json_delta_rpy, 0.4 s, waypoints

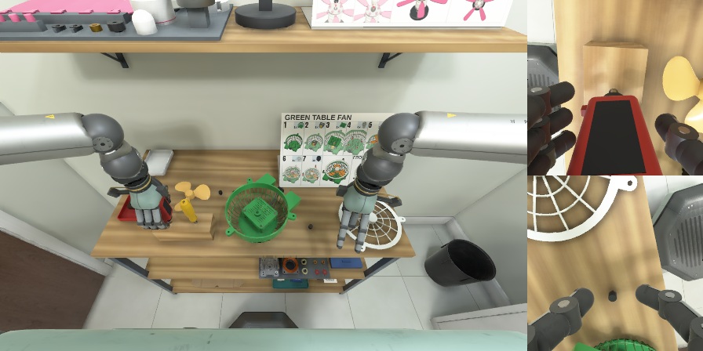R 430 -248 150, 1 1 -100, -98 21 0, 34, tips 0 -27 145, 23 103 129, 0 25 147, -23 100 132. L 449 315 139, 2 0 -100, 100 -1 2, 68, tips 0 43 145, 23 -41 147, 0 -43 146, -23 -40 147. Base. Head 0 50. Camera 131 0 699, 64 0 -77, 0 -100 0

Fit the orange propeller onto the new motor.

{"right": {"grip": 0.26, "thumb": {"thumb_x": 0.0, "thumb_y": 0.4, "thumb_z": -0.1}, "index": {"index_x": 0.0, "index_y": 0.1, "index_z": 0.0}, "middle": {"middle_x": 0.0, "middle_y": 0.6, "middle_z": -0.8}, "ring": {"ring_x": 0.0, "ring_y": 3.4, "ring_z": -3.3}}, "left": {"position": {"x": -0.3, "y": 0.7, "z": 52.8}, "grip": 0.48, "thumb": {"thumb_x": 0.0, "thumb_y": -0.2, "thumb_z": -0.7}, "index": {"index_x": 0.0, "index_y": 0.8, "index_z": -0.2}, "middle": {"middle_x": 0.0, "middle_y": 1.9, "middle_z": -0.2}, "ring": {"ring_x": 0.0, "ring_y": 0.1, "ring_z": -0.2}}, "base": {"forward": 0.0, "left": 0.2, "turn_left": 0.0}}
